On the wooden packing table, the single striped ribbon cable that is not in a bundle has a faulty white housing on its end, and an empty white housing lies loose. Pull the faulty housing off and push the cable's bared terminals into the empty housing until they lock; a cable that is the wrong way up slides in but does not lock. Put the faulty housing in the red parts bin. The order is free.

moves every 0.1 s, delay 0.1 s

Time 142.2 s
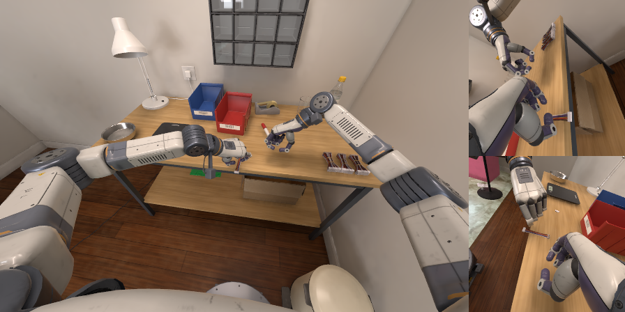C546 R543607367488595472408500540006t517531607i518562607m506543574r490540566l478539559e603576300 L505614358512594531404519479009t517470605i518436607m506457573r490460565l478461559e398574314 E508546

R498501501500499500500 L498500486514481489500t500498500i500502500m499500500r500500501l501500500
R493502501501499500500 L498501487515482488500t500502501i500498501m500500502r500500502l500500502
R489504500502498499500 L498503488515483487500i500499501m500500501r500500501
R488505500502498499500 L498504488516483487500t500502501
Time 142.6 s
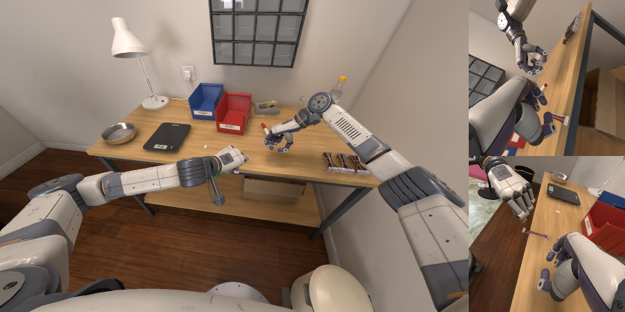C546 R542608367488595472408500539006t517531607i518562607m506543574r490540566l478539559e602576300 L504614353515584552417539461005t518468605i518438607m506457573r490460565l479461558e395589305 E508546

R488505500502498500500e496499503 L498505489516484486500
R488504500502498500500 L498506490517485485500
R488504500502497499500 L498508492517487485500e511541460
R488505500 L499511493517488484500e513537460
